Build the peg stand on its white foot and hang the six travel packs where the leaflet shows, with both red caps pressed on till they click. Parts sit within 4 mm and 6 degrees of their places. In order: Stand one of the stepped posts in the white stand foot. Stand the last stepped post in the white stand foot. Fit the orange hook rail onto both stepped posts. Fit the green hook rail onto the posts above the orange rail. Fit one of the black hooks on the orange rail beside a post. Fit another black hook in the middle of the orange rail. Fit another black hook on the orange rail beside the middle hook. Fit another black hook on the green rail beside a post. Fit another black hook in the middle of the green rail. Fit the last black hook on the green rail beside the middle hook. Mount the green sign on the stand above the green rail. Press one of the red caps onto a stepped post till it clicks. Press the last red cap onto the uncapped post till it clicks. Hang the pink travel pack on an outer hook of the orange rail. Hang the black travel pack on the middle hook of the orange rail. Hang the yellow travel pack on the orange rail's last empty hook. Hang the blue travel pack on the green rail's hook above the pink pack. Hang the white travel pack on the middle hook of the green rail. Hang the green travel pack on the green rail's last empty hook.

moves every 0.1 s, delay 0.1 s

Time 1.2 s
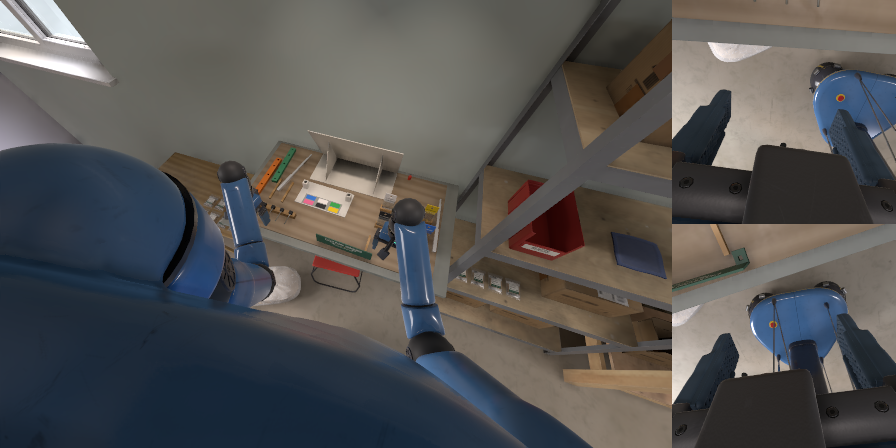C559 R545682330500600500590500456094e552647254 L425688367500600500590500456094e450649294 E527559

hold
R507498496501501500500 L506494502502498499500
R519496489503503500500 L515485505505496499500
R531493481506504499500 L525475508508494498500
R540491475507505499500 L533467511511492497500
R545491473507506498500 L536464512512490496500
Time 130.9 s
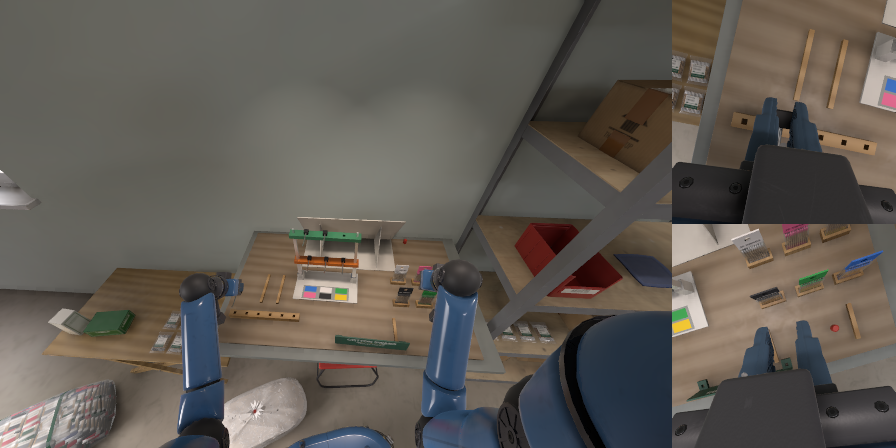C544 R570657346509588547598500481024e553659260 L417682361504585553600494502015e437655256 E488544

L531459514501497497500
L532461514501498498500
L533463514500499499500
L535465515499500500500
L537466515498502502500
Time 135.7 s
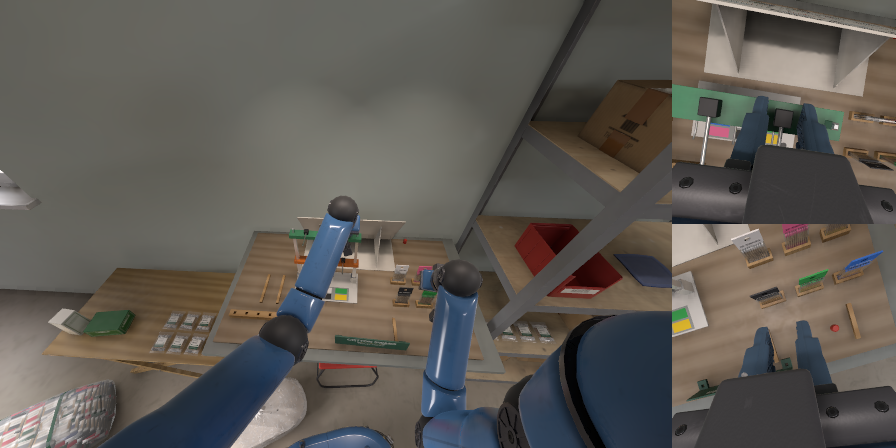C544 R570657346509588547598500481024e553659260 L507649393504586550600500493030e475626294 E488544

hold
R491508495500497500500 L499491495
R482518490500494500500 L499482490
R473525485500492500500 L499474487
R468529482500490500500 L499470486
R465532480500488500500 L499466490
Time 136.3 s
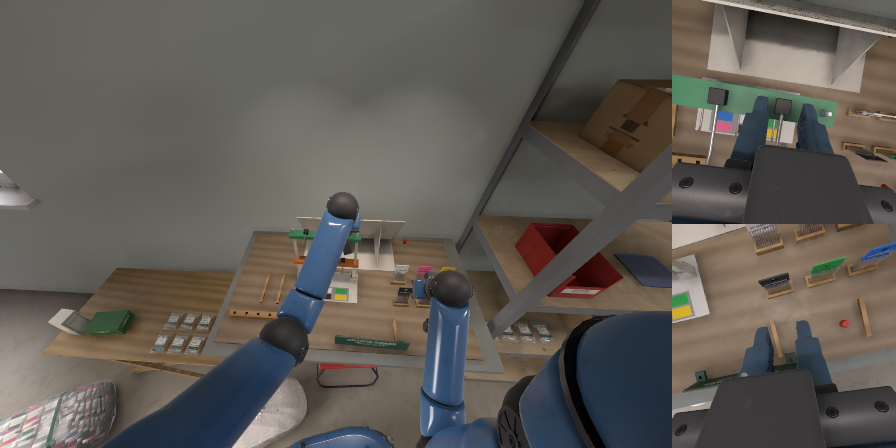C544 R563664342506588547599500488024e551659250 L506642389504586550600500493030e475626293 E488544

R465533480500488500500 L500466496
R466533481500489500500 L500472499
R467531483500490501500 L500479500
R473525486501491501500 L500489501
R481519489501493500500
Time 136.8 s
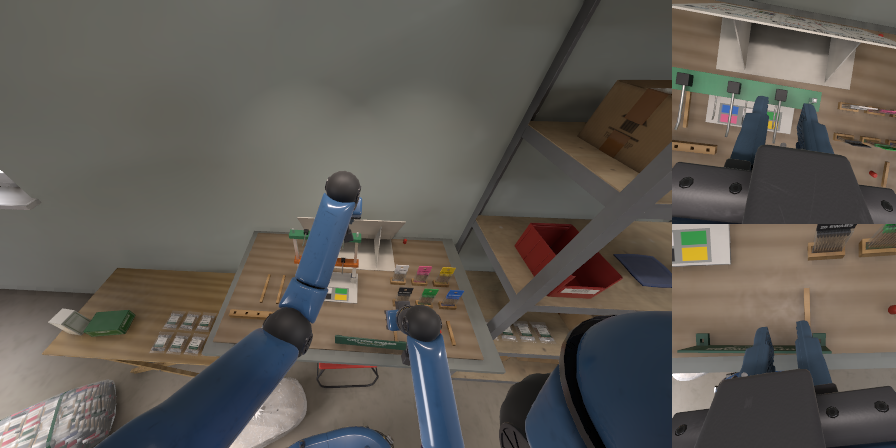C544 R544682332496588547600499509024e554656229 L506627387504586550600500493030e477621297 E488544

R490510493500496500500 L500500500
hold
R499500500
L500500500
hold
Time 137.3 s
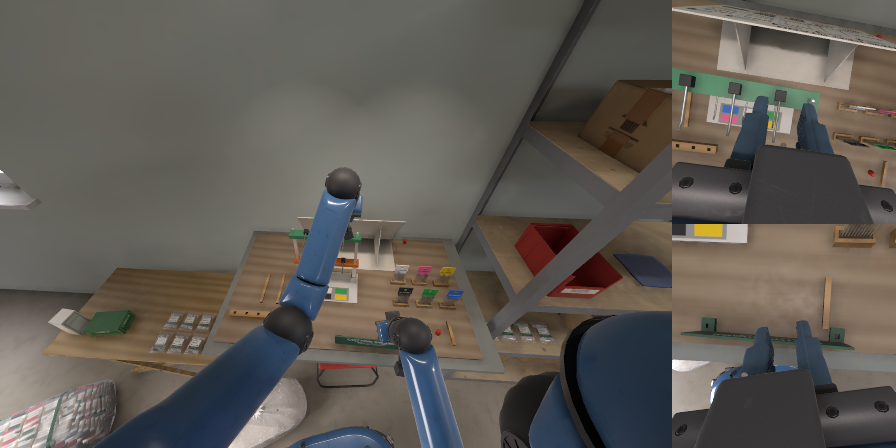C544 R539687329493588547599499516024e556655225 L506626387504586550600500493030e477621297 E488544

B500497501
B499491504
B498484506
B498478508
B497473510
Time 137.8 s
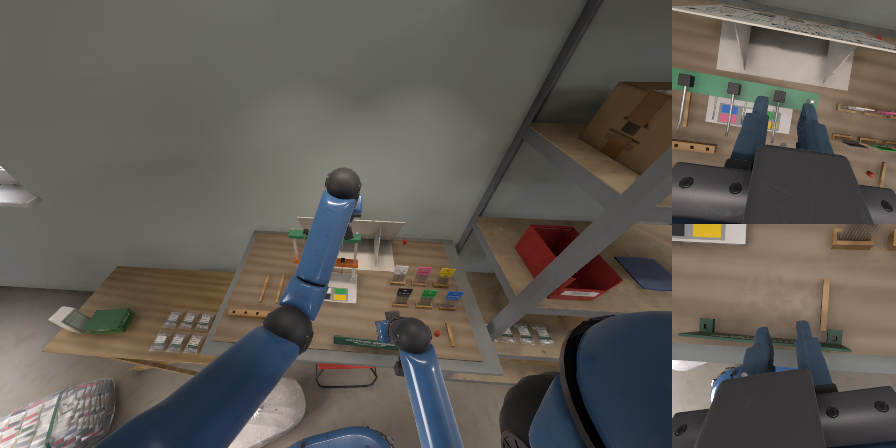C544 R539687329493588547599499516024e558655225 L507626387504586550600500493030e479621297 E488544

B496468513
B496463515
B496459516
B496455518
B496452519
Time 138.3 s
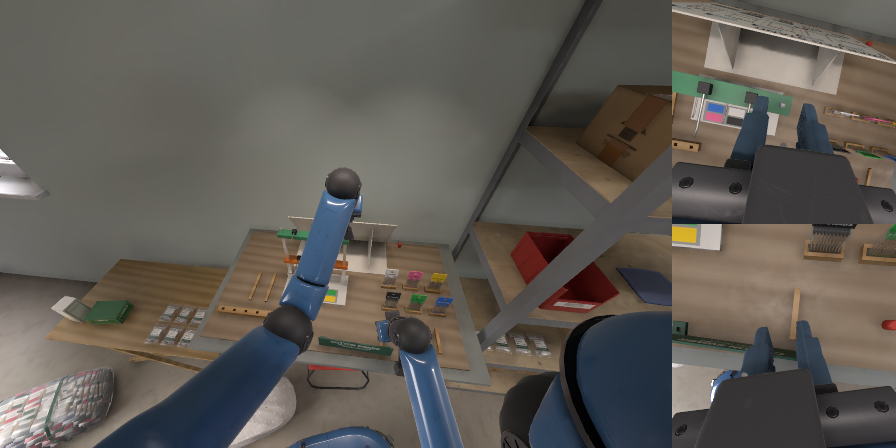C544 R539687329493588547599499516024e557655225 L507626387504586550600500493030e478621298 E488544

B495449520
B495448520
B495448520
B495449520
B495450520
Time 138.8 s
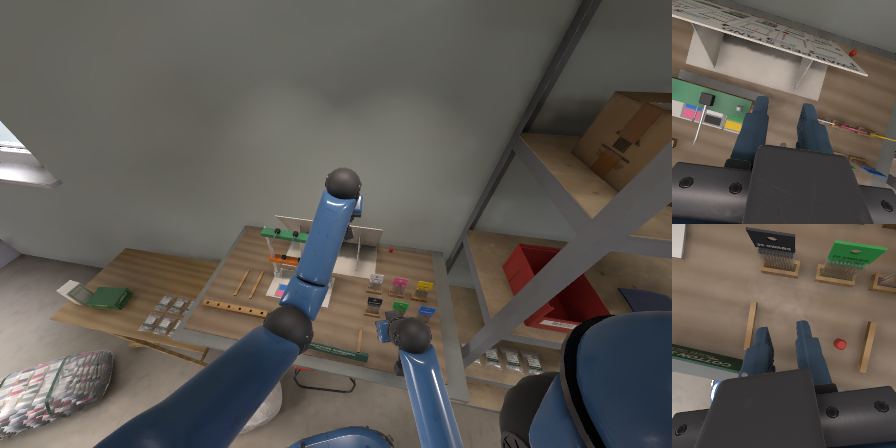C544 R539687329493588547599499516024e556655225 L506626387504586550600500493030e477621297 E488544

B496451520
B496453519
B496457517
B496461515
B496465513
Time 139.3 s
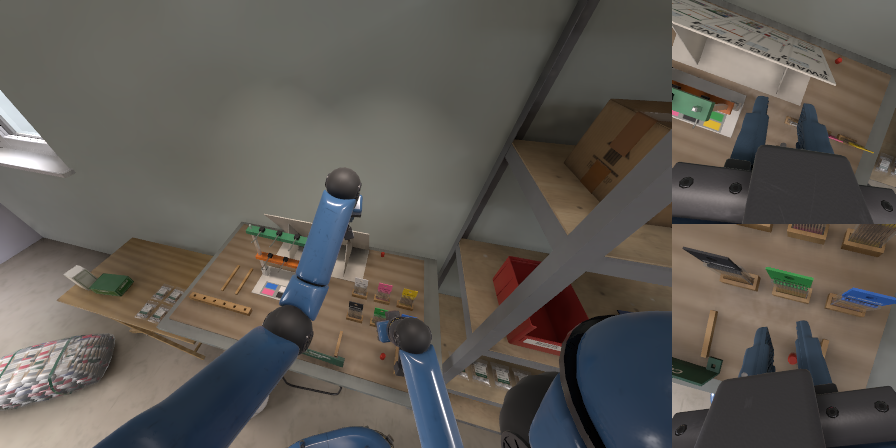C544 R538687329493588547599499516024e556655225 L506626387503586550600500493030e477621297 E488544

B497470512
B498476510
B498482507
B498488504
hold
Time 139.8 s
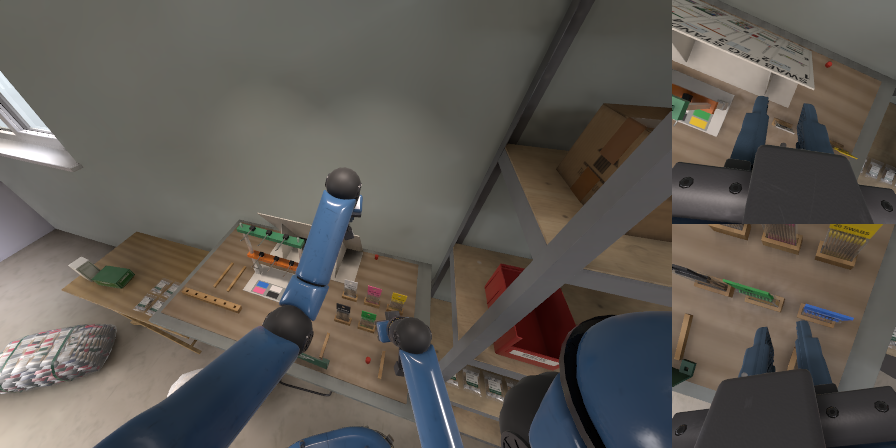C544 R538687329493588547599499516024e556655225 L506626387503586550600500493030e476621297 E488544

hold
hold
hold
hold
hold
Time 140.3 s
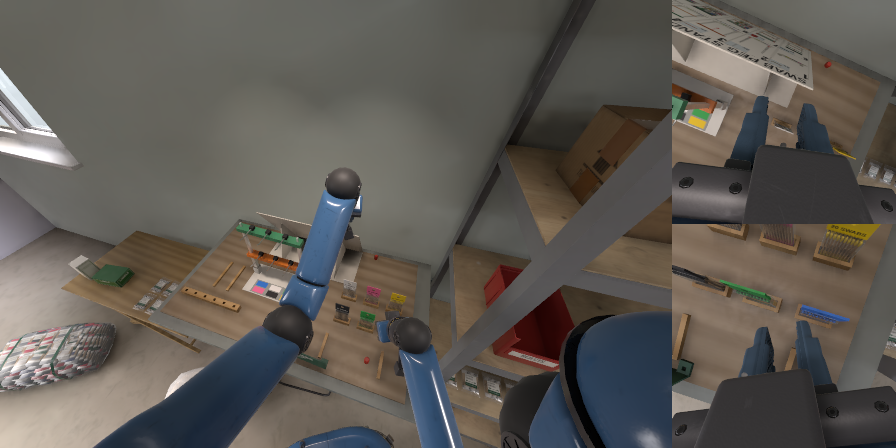C544 R539687329493588547599499516024e557655225 L507626387504586550600500493030e478621297 E488544

hold
hold
hold
L493510495498496498500
L487522489496492497500
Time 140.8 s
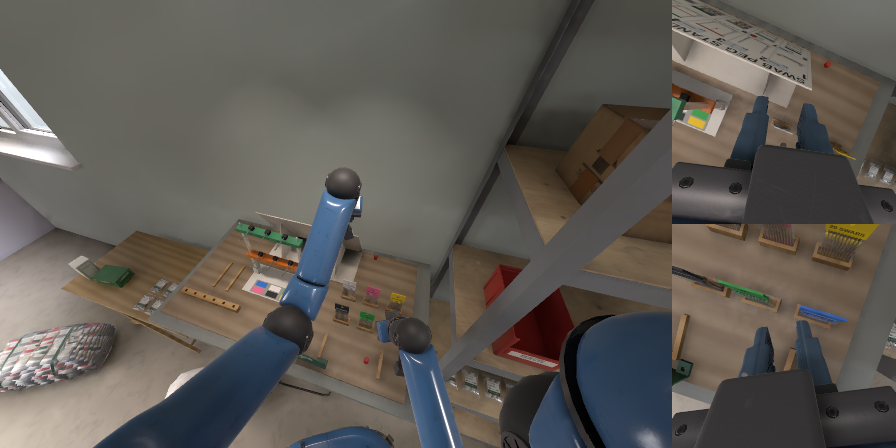C544 R539687329493588547599499516024e556655225 L506626387504586550600500493030e477621297 E488544

L482533485495488496500
L479538482494486495500
L477540479493485494500
L476540477493484494500
L477539475493484495500
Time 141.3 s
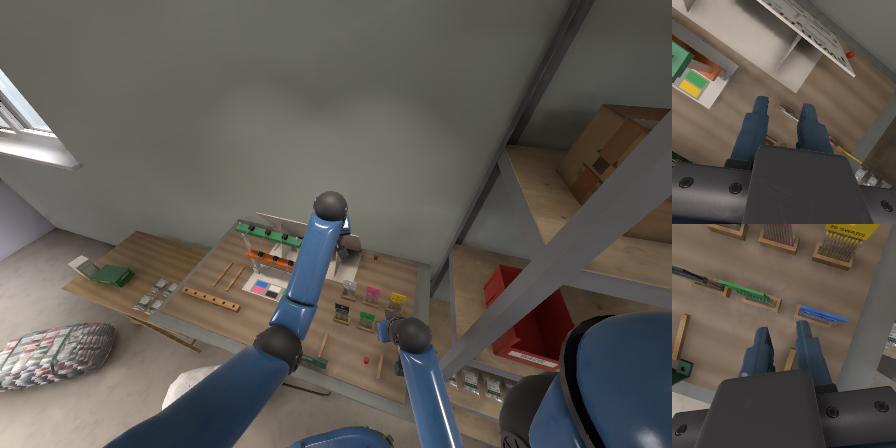C544 R539687329493588547599499516024e556655225 L497643378501591542598492516030e470632290 E488544

L478537474493484495500
L478536473493484495500
L479535472493484496500
L479534472493484496500
L479534472493483496497
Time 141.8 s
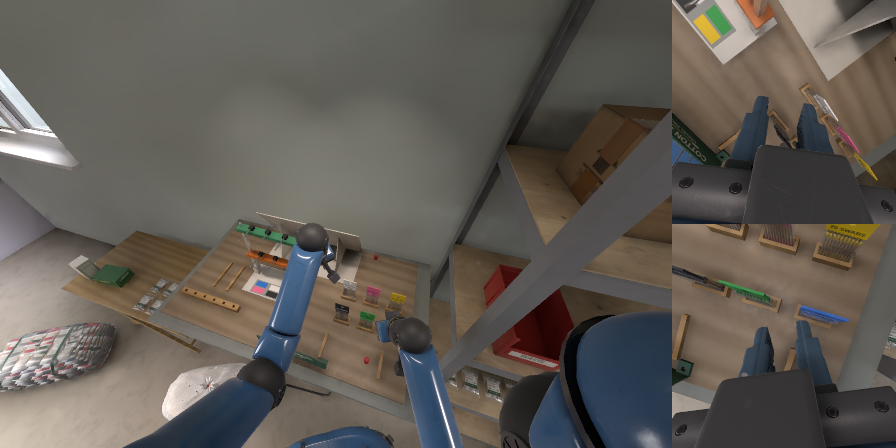C544 R539687329493588547599499516024e556655225 L485664364499595530588487546030e462644278 E488544

L479533472493483497500
L479531471494484497500
L480529469494484497500
L481527468493483497500
L483525465493483498500
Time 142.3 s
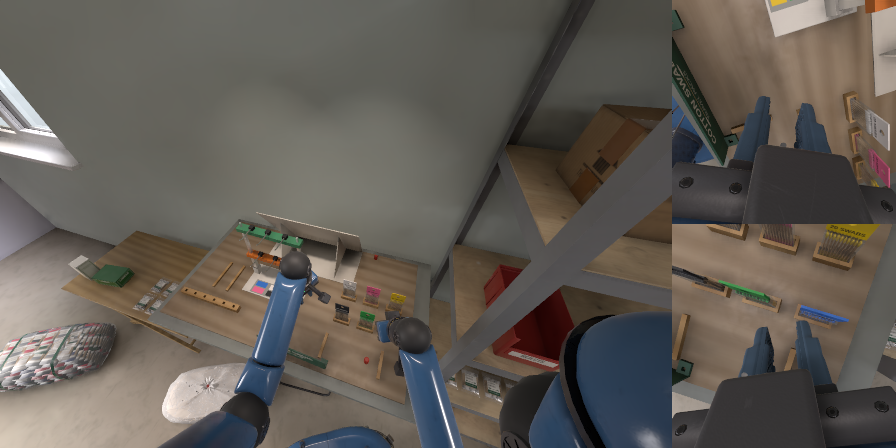C544 R539687329493588547599499516024e556655225 L473682347498598518568488573027e455652264 E488544

L484523462493484498500
L485519459493484498500
L486516458493485498500
L489512464495488498500
L492508473496491499500
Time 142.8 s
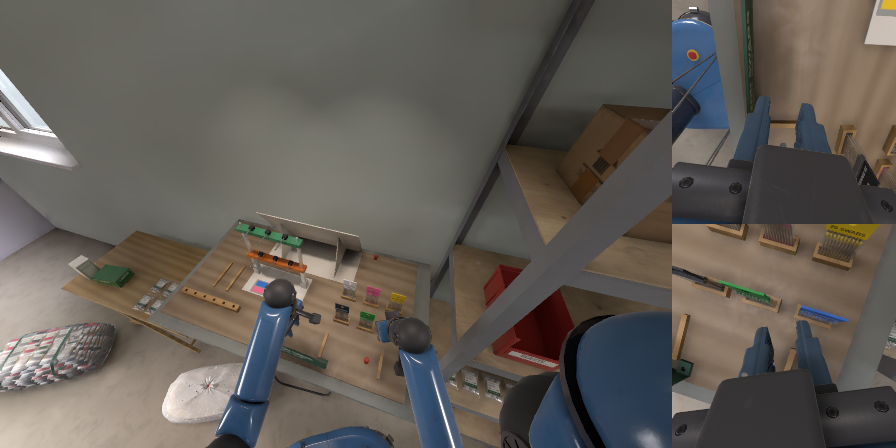C544 R539687329493588547599499516024e556655225 L465694326499600504541496591027e450657248 E488544

L496504486497495500500
L499502496
hold
hold
hold
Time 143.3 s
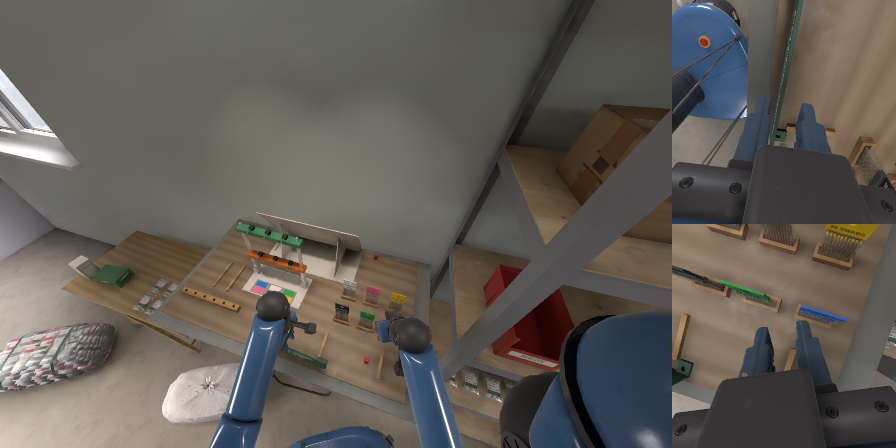C544 R539687329493588547599499516024e556655225 L462696319500600500533500594027e449658243 E488544

hold
L501513499
L501526499
L500531499
L500530500
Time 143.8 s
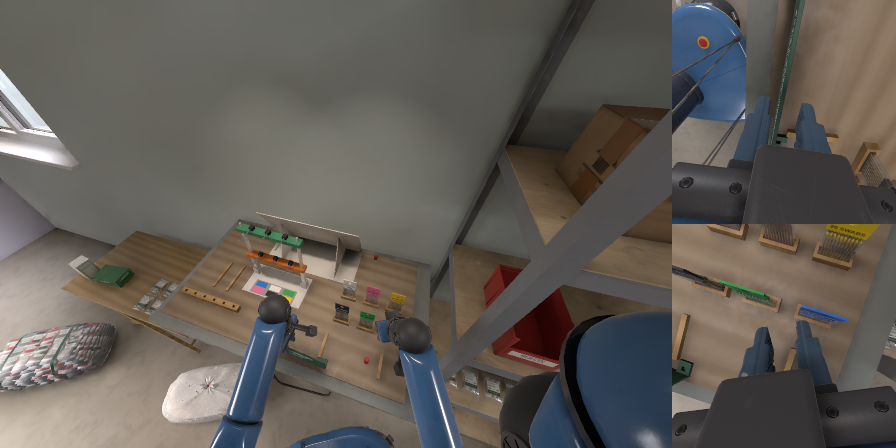C544 R539687329493588547599499516024e556655225 L463702319500600500533500594027e448658242 E488544

L500524500
L500517500
L500509500
hold
hold
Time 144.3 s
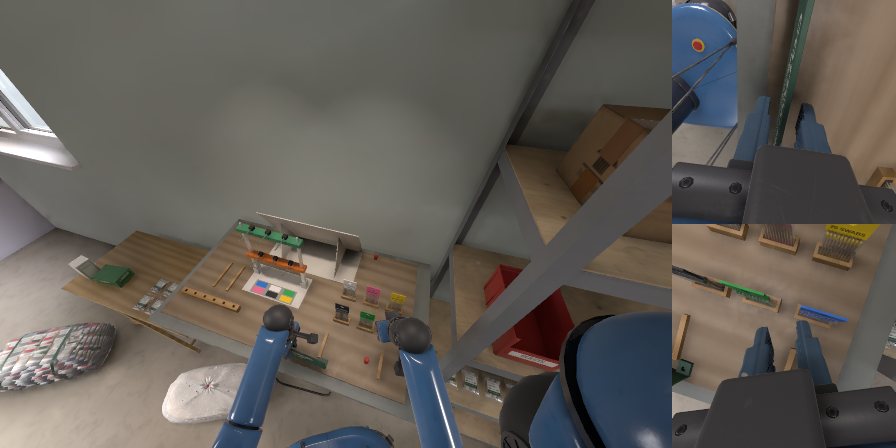C544 R539687329493588547599499516024e556655225 L463713319500600500533500594027e448659240 E488544

L500499500500500500473
hold
hold
hold
hold
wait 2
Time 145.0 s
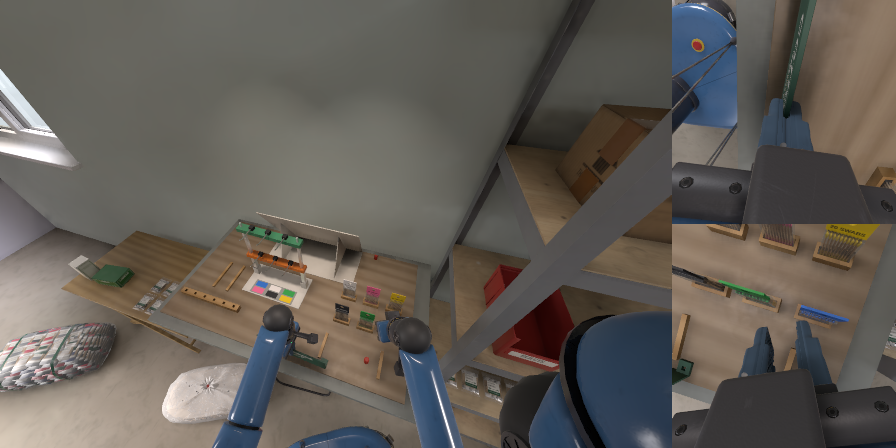C544 R539687329493588547599499516024e556655225 L463713319500600500533500594004e448659240 E488544

hold
L500487499
L499474499
L491471501499503501500
L481475502497507502500
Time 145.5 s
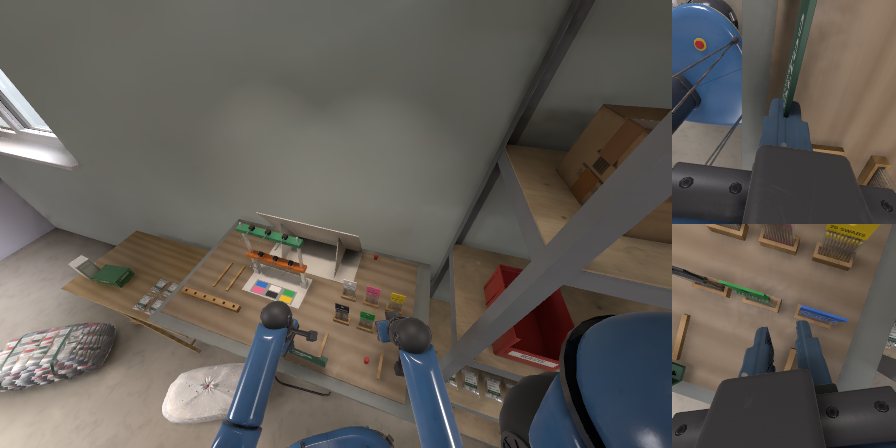C544 R539687329493588547599499516024e556655225 L462706319500600500534500594003e448659240 E488544

L467485503496511503500
L456496503495515505500
L451501503494517506500
L450501504493517506500
L450501504493517506500
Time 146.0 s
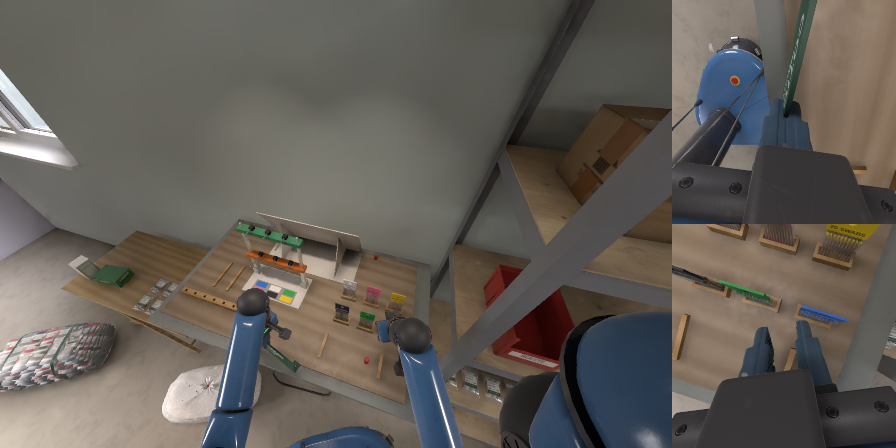C544 R539687329493588547599499516024e556655225 L441701320492599492556511582003e447658245 E488544

L450499505494518505500
L453497506495518505500
L456495508495518505500
L459493510494518505500
L462490512495518505500
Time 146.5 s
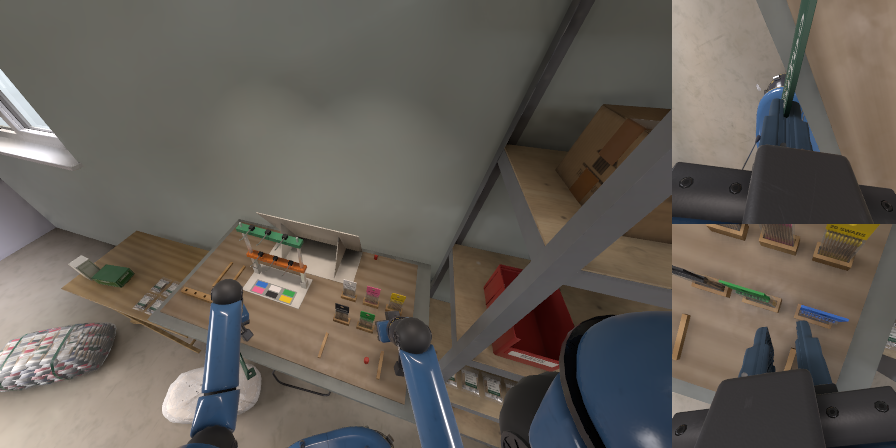C544 R539687329493588547599499516024e556655225 L415700323480597486578525557003e442656253 E488544

L466486515495518504500
L470483516495518503500
L474480518495518503500
L477477520496519503500
L481474522496519502500
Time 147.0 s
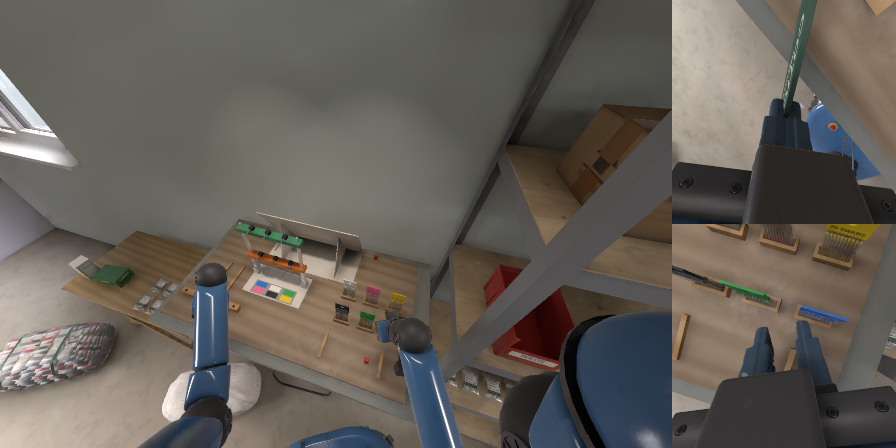C544 R539687329493588547599499516024e556655225 L398691332469594485591534524003e437652263 E488544

L485471524496518502500
L488469525496518501500
L490467526496518501500
L491466527496518501500
L492466528496519500500
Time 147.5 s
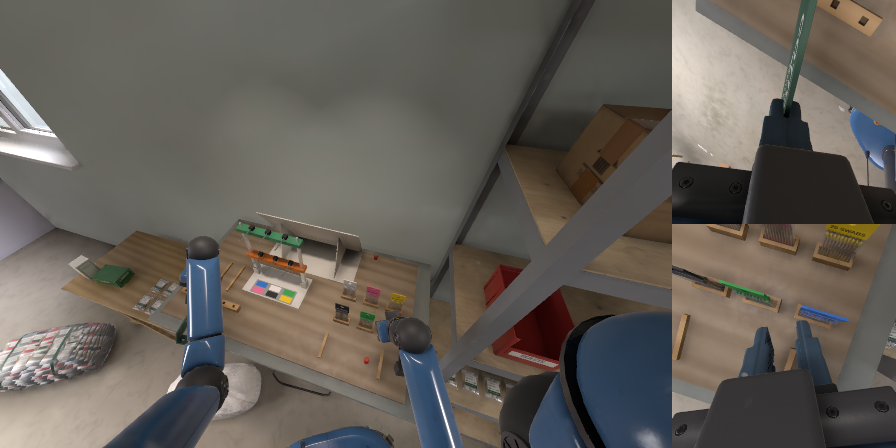C544 R539687329493588547599499516024e556655225 L391674345463592490593536489003e433645276 E488544

L492466528496519500500
L492466527496518501500
L492465527496518501500
L492465528496518500500
L492466527497518500500
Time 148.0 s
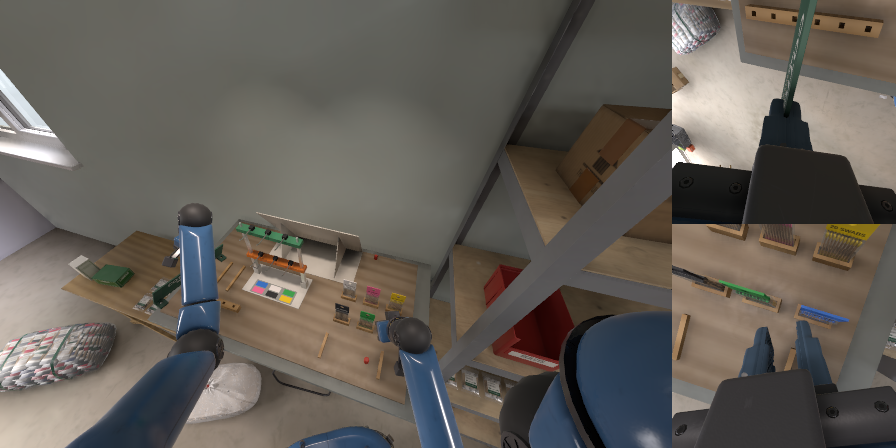C544 R539687329493588547599499516024e556655225 L386655361460592496582534454003e430634290 E488544

L492466527497519501500
L493466528496519501500
L493465528496518500500
L494466527496518500500
L497468526496519500500
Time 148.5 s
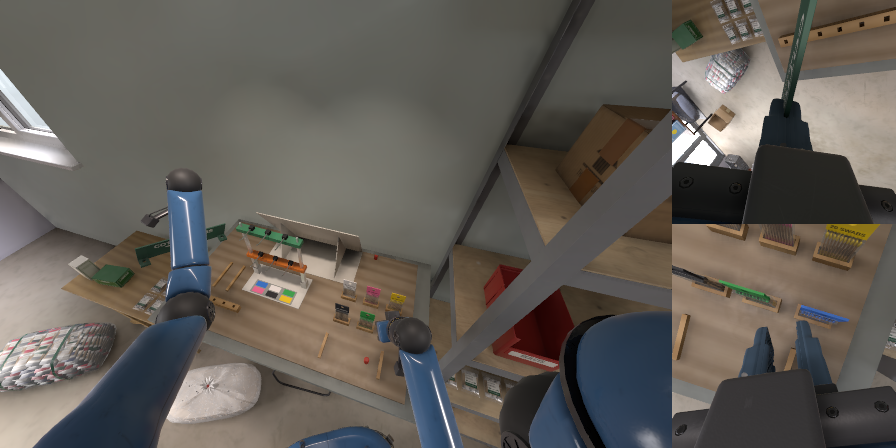C544 R539687329493588547599499516024e556655225 L382637376460592503561529426003e426618303 E488544

L503472524497518499500
L508476522497518498500
L515480519496518498500
L521484517496518497500
L527489515495518495500
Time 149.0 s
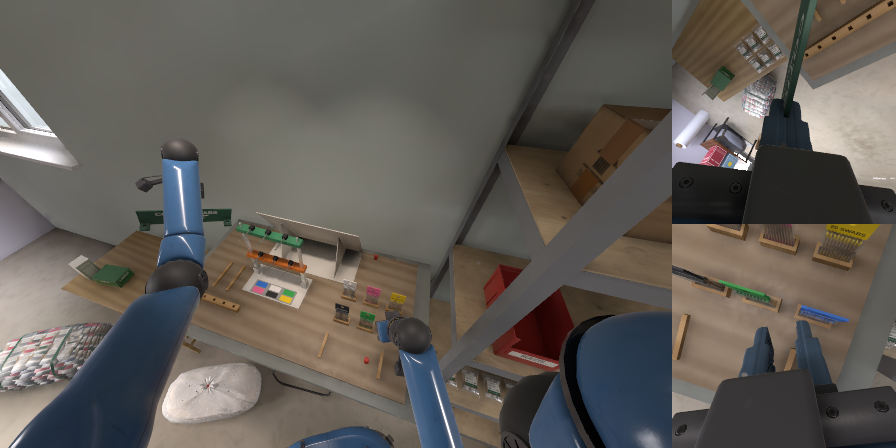C544 R539687329493588547599499516024e556655225 L386624388465593509532521408003e425602311 E488544

L533493512495517494500
L540497509495517494500
L546501507495517493500
L551505505495516492500
L554508503495516492500
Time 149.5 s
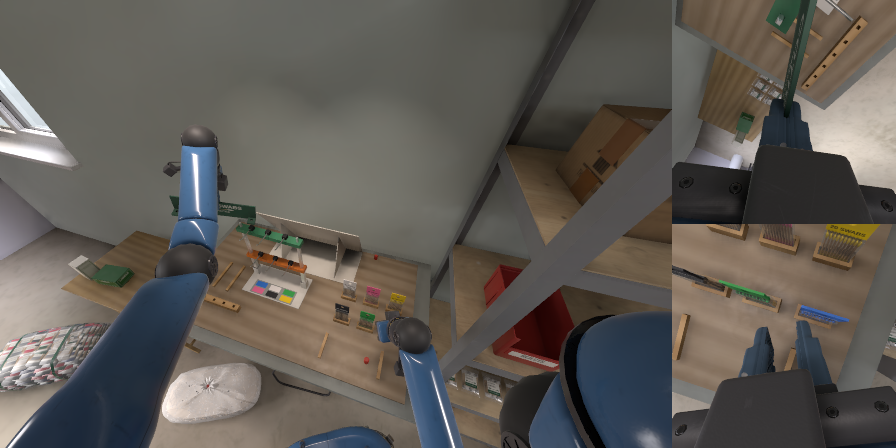C544 R539687329493588547599499516024e556655225 L407622394480597510502510401003e431595315 E488544

L555509502494516492500
L555509501494516491500
L551510501495514492500
L544513501495512493500
L530517501497508495500
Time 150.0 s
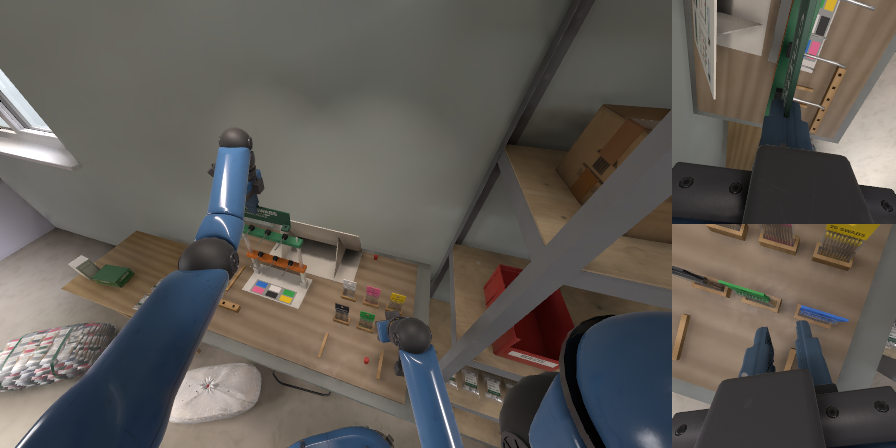C544 R539687329493588547599499516024e556655225 L436628396496600503474501403003e441592317 E488544

L514519500499504497500
L504514500
L500504500
hold
L500499499500501500500
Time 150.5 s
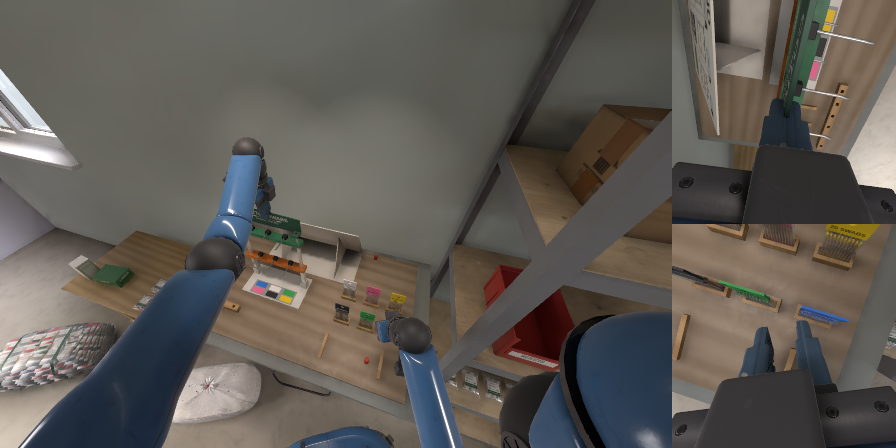C544 R539687329493588547599499516024e557655225 L442634396500600501468501405003e444592317 E488544

hold
hold
L500500500
L500502500
L501504499499500500500
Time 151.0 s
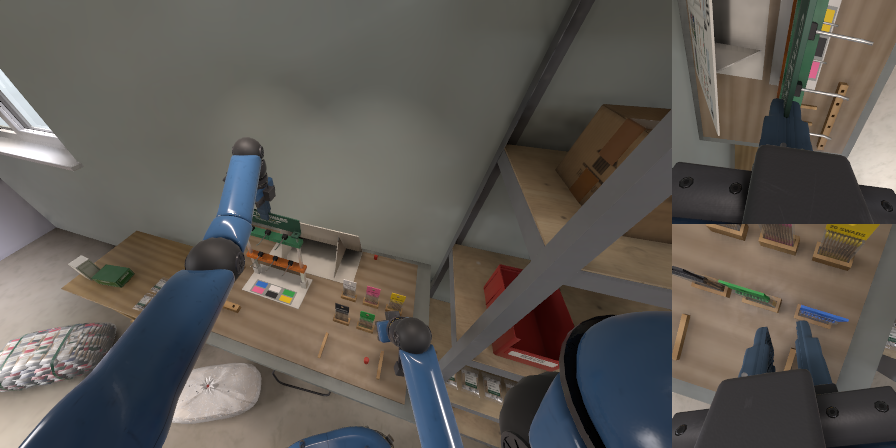C544 R539687329493588547599499516024e556655225 L442634396500600501468500405003e444593317 E488544

L501505499
L501505500
L500505500
L500505500
L501504501
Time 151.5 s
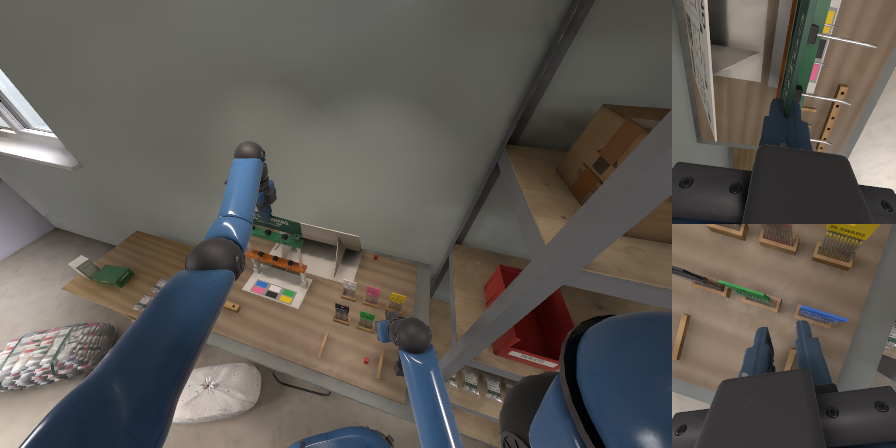C544 R539687329493588547599499516024e556655225 L442637396500600500468500405003e444593317 E488544

L501503503
L502502504
L502502504
L502503503500500500500
L501503502
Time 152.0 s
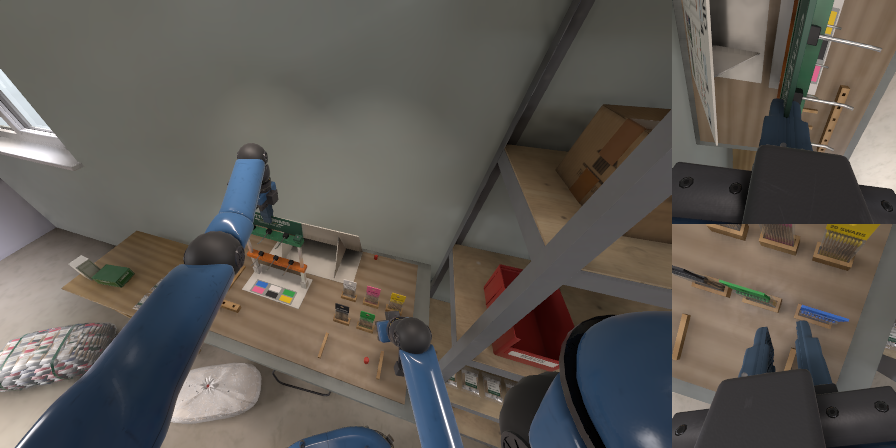C544 R539687329493588547599499516024e556655225 L443639397500600499468499405003e445589318 E488544

L500503501
L499502499
L499502497
L498502495
L498503495
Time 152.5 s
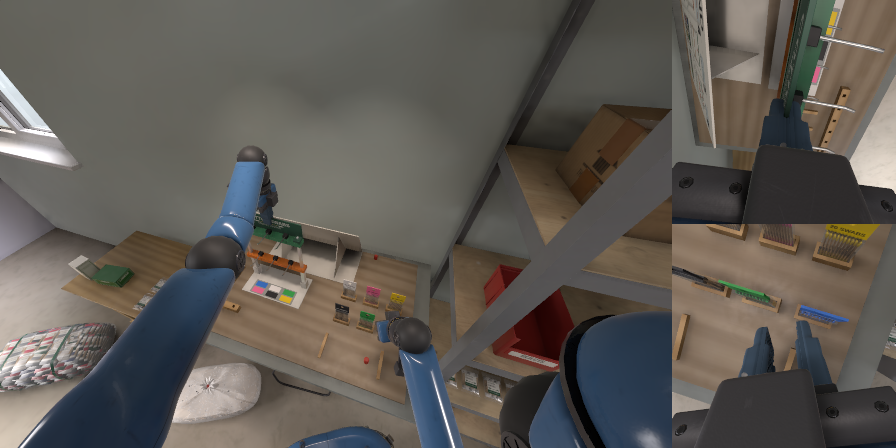C544 R539687329493588547599499516024e556655225 L442641396500600499468499405003e444592317 E488544

L499503497
L500502499
hold
hold
L500501500500500500515
hold
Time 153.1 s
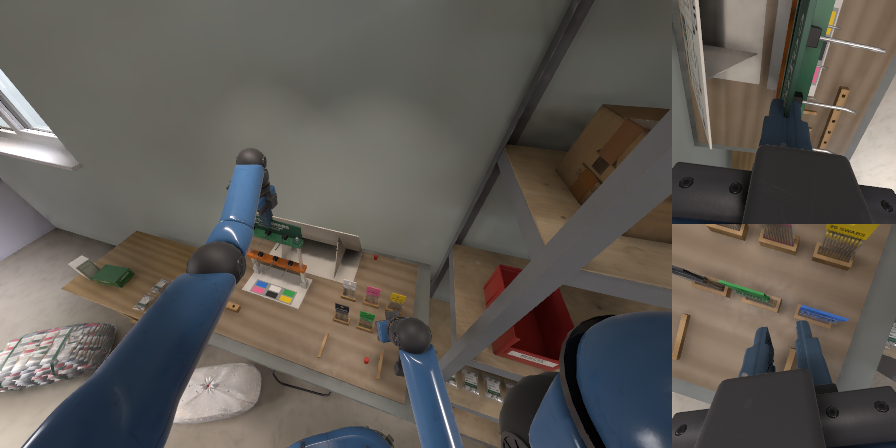C544 R539687329493588547599499516024e556655225 L442642396500600500468500405003e444595317 E488544

hold
hold
hold
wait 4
L501499500
hold
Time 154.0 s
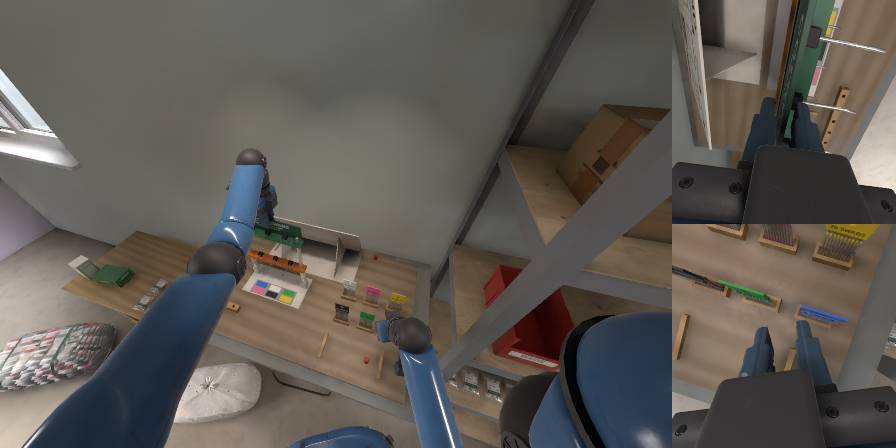C544 R539687329493588547599499516024e556655225 L442642396500600500468500405018e444595317 E488544

hold
L500498499
L500486499
L502474500500499500500
L512468502502496498500
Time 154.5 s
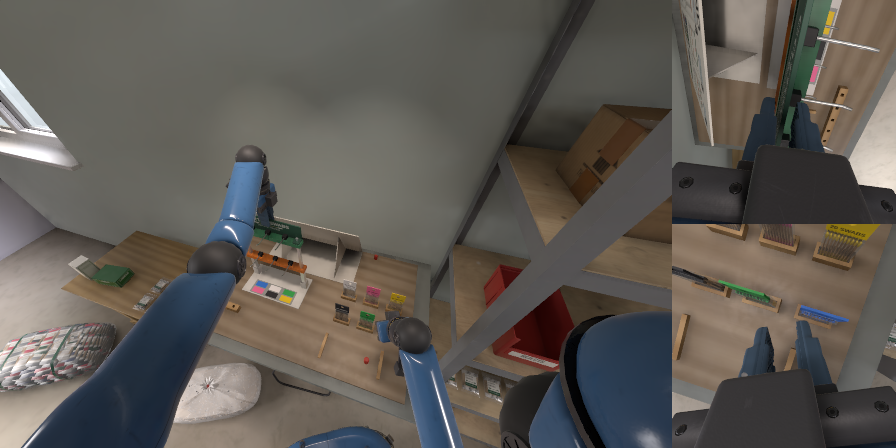C544 R539687329493588547599499516024e556655225 L442638395500600500468500405018e444594317 E488544

L524471502505493495500
L535479503507491493500
L543488504508489492500
L547492503509487491500
L549495501509488490500
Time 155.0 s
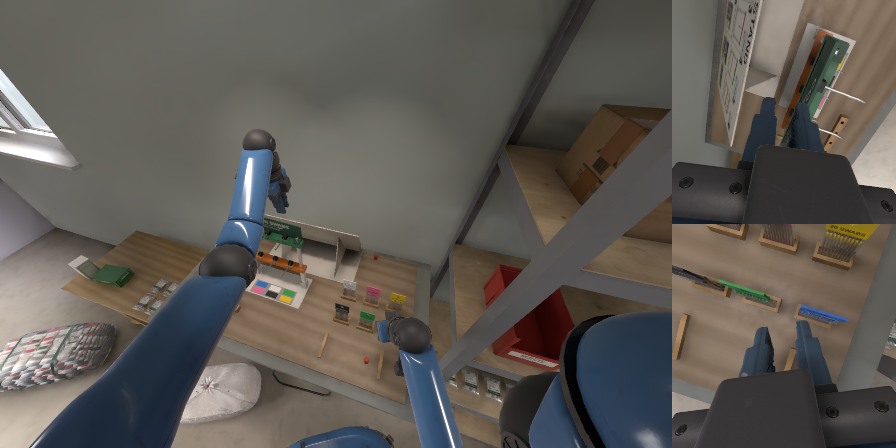C544 R539687329493588547599499516024e556655225 L459626397510599512485514402018e449596316 E488544

L550502495507493491500
L549511487505498493500
L543521479501505495500
L536528473498512497500
L528533469497515500500
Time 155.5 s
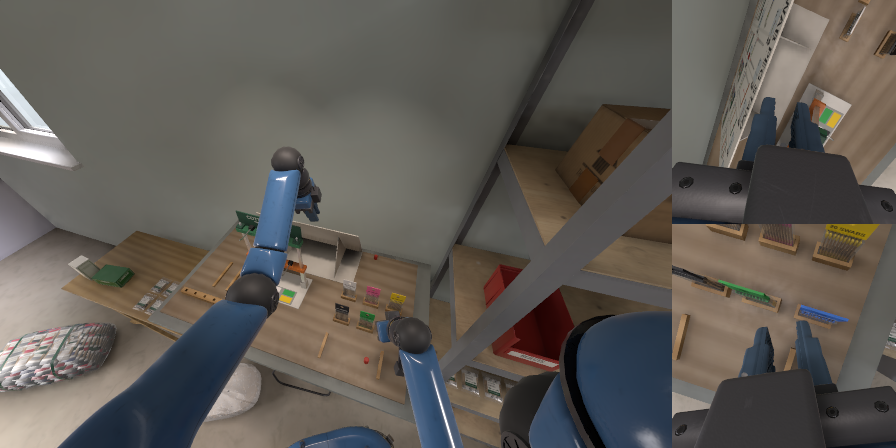C544 R539687329493588547599499516024e556655225 L485632391522595521491523403018e459610309 E488544

L522536467496517501500
L520537466494516500500
L519537464494514498505
L517536462494510496500
L515535461493506494510
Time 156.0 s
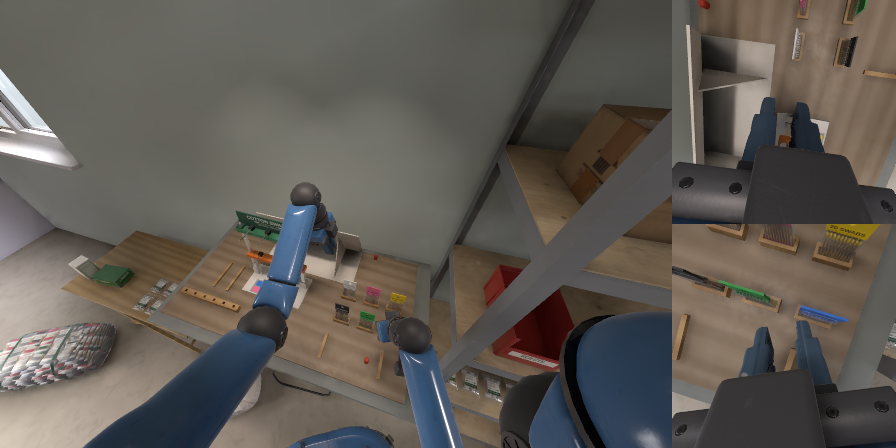C544 R539687329493588547599499516024e556655225 L497652372527596506464516408018e463625299 E488544

L514535460493502491500
L512535459493500489504
L511535459493499490500
L512534460493500492500
L513535462494502494500
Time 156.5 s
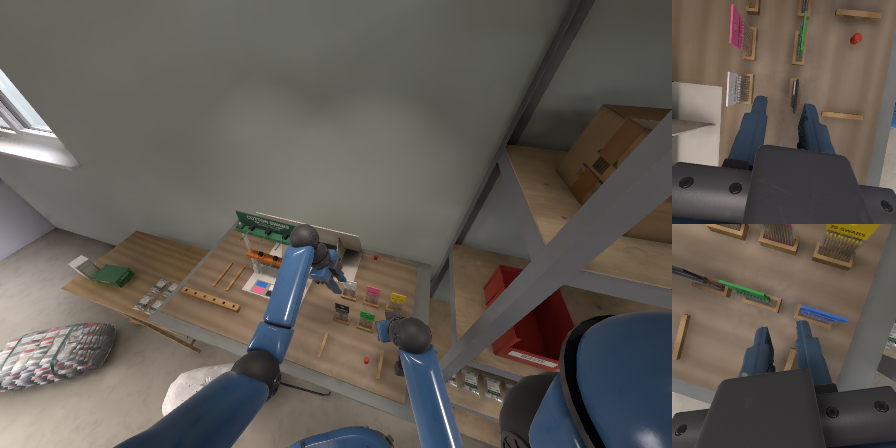C544 R539687329493588547599499516024e556655225 L505671350543590493464510407032e460641282 E488544

L514537463495504496500
L515538464495506498500
L515539465496508500503
L514538466497509501500
L514536467497508501500
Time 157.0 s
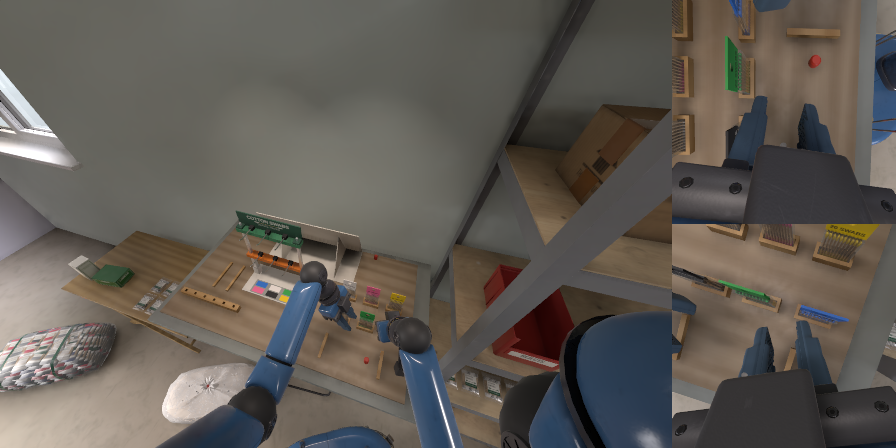C544 R539687329493588547599499516024e556655225 L513692330545587480454504411032e459650268 E488544

L512530473497507501500
L508522480498505500503
L504511489
L501503497500501500500
hold
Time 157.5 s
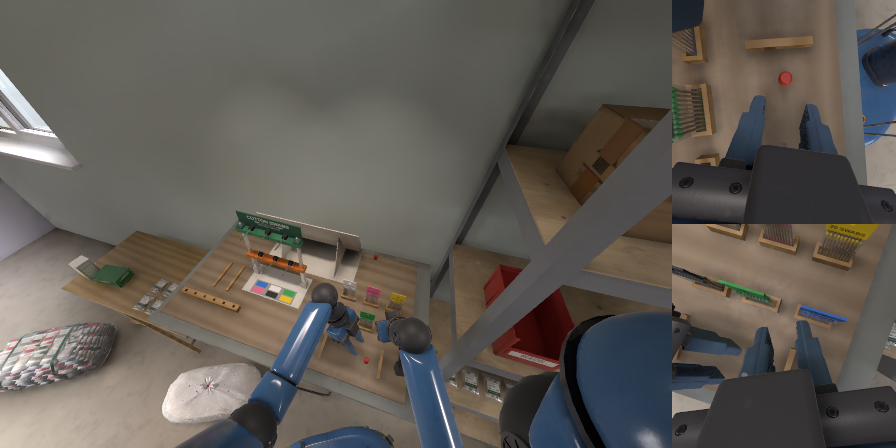C544 R539687329493588547599499516024e556655225 L518704319543586473446500416035e460652262 E488544

hold
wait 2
L506511496
L511523493
L513528491
L513526492
